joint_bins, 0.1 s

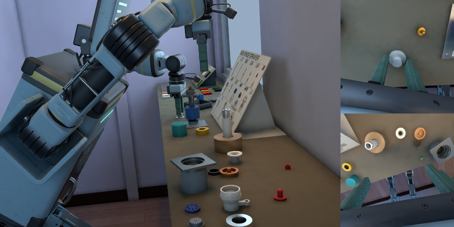R joints 164 14 -91 70 -56 109 -118, 495 -60 284, 0 0 -100, 0 -100 0, 110. L joints 64 104 -25 118 103 -89 11, 370 497 31, -1 1 -100, -16 -99 -1, 32. Torso joints 280. Base. Camera 506 -1189 412, -10 97 -22, 99 8 -10

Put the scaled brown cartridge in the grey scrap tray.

128 128 128 128 128 128 128 255 125 125 145 123 132 113 126 75 128 128 128 128
